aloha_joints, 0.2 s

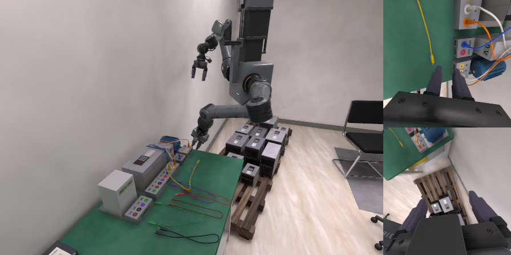R joints 0 141 47 138 -53 48 146, 312 -185 483, 18 5 -98, 61 -79 7, 94. L joints 90 69 -109 125 -52 -10 6, 417 241 153, 24 -31 -92, 66 -65 39, 25. Torso joints 511. Base. Camera 605 1297 817, -14 -88 -45, -99 17 -2
[1.577, 1.201, -1.896, 2.184, -0.899, -0.181, 0.097, 0.27, -0.009, 2.463, 0.812, 2.412, -0.925, 0.844, 2.541, 1.00, 0.511, 0.000, 0.000, 0.000]

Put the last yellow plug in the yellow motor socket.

[1.602, 1.009, -1.924, 2.090, -1.061, -0.059, 0.402, 0.27, -0.003, 2.463, 0.813, 2.405, -0.928, 0.855, 2.536, 1.00, 0.507, 0.000, 0.000, 0.000]
